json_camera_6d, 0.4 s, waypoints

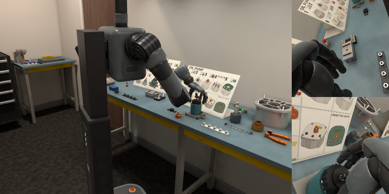R 329 25 1481, -1 94 35, 97 9 -22, 67, tips 17 4 124, 27 88 125, 6 87 125, -13 41 61. L -168 -234 1861, -1 94 34, -95 -12 30, 32, tips 16 -23 124, 26 -70 125, 6 -71 125, -13 -40 66. Base. Camera 1443, 1 -94 -34
{"right": {"position": [0.329, 0.025, 1.481], "rotation": [0.238, -0.334, 0.912, 0.971, 0.087, -0.221], "gripper": 0.067, "thumb": [0.017, 0.004, 0.124], "index": [0.027, 0.088, 0.125], "middle": [0.006, 0.087, 0.125], "ring": [-0.013, 0.041, 0.061]}, "left": {"position": [-0.168, -0.234, 1.861], "rotation": [-0.324, 0.313, -0.893, -0.946, -0.121, 0.301], "gripper": 0.032, "thumb": [0.016, -0.023, 0.124], "index": [0.026, -0.070, 0.125], "middle": [0.006, -0.071, 0.125], "ring": [-0.013, -0.040, 0.066]}, "base": [0.000, 0.000, 0.000]}

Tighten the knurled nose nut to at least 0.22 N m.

{"right": {"position": [0.329, 0.025, 1.481], "rotation": [-0.151, -0.344, 0.927, 0.988, -0.043, 0.146], "gripper": 0.068, "thumb": [0.017, 0.004, 0.124], "index": [0.028, 0.089, 0.125], "middle": [0.006, 0.089, 0.124], "ring": [-0.013, 0.041, 0.066]}, "left": {"position": [-0.168, -0.234, 1.860], "rotation": [-0.325, 0.313, -0.893, -0.946, -0.121, 0.301], "gripper": 0.032, "thumb": [0.016, -0.023, 0.124], "index": [0.026, -0.071, 0.124], "middle": [0.006, -0.070, 0.124], "ring": [-0.013, -0.040, 0.066]}, "base": [0.000, 0.000, 0.000]}
